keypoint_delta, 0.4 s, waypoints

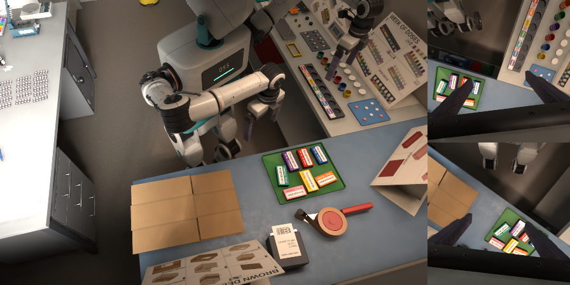R 162 818 590, 0 100 0, 76 0 64, 128. L 497 762 836, 0 100 0, 76 0 65, 128. Base. Camera 1086, -1 84 54, 100 1 0

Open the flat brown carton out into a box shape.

R500500501500499499500500499 L500500501500500499500500499 B500500365
